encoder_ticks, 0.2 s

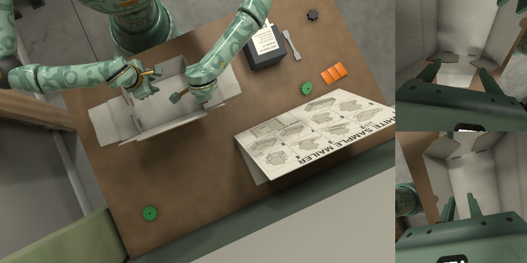R joints 70 27 -83 104 96 -85 7, 417 -16 93, 2 34 -94, 100 3 3, 30. L joints 79 25 -88 83 120 -108 3, 473 116 95, -16 0 -99, -99 0 16, 90. Torso joints 392. Base. Camera 696 33 1051, -8 4 -100, 34 94 1
2845,2358,1105,3234,3145,1083,2133,30,2951,2331,1050,2995,3408,817,2081,90,392,0,0,2048

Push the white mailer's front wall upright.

2842,2373,1074,3370,3066,1073,2274,4,2946,2326,1049,2981,3415,815,2074,90,392,0,0,2048
